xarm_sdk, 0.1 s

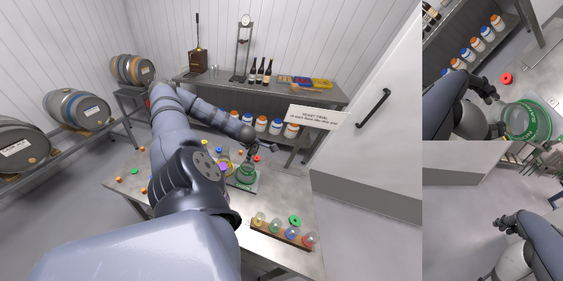R 516 -82 444, 0 0 -100, 100 0 0, 96, tips 15 -12 123, 21 106 124, 4 106 125, -13 107 122, -28 104 102. L 385 482 185, 0 0 -100, -76 -65 0, 34, tips 15 -22 124, 24 -70 125, 7 -71 125, -10 -43 56, -22 -41 51. Head 75 41. Camera 73 82 693, 20 73 -66, 96 -27 0
right.set_servo_cartesian([515.6, -81.8, 443.7, -180.0, 0.0, 90.0])
right.set_gripper_position(850)
right.move_thumb(14.9, -12.0, 123.1)
right.move_index(21.1, 105.6, 124.2)
right.move_middle(3.9, 106.3, 125.3)
right.move_ring(-12.5, 106.7, 121.6)
right.move_little(-28.1, 104.4, 102.2)
left.set_servo_cartesian([385.3, 482.5, 185.0, -179.9, 0.1, -49.2])
left.set_gripper_position(299)
left.move_thumb(14.8, -22.0, 124.2)
left.move_index(24.2, -70.1, 125.1)
left.move_middle(6.9, -71.5, 124.8)
left.move_ring(-9.7, -43.1, 56.0)
left.move_little(-21.9, -41.5, 51.2)
head.move(74.5, 41.0)

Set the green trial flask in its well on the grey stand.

right.set_servo_cartesian([515.5, -81.8, 443.8, -180.0, 0.0, 90.0])
left.set_servo_cartesian([385.5, 481.8, 181.0, -179.8, 0.1, -49.3])
left.set_gripper_position(180)
left.move_thumb(14.8, -24.4, 123.7)
left.move_index(23.6, -69.0, 124.6)
left.move_middle(6.8, -70.5, 124.3)
left.move_ring(-9.9, -42.5, 55.5)
left.move_little(-21.2, -40.6, 52.1)
head.move(74.4, 41.0)
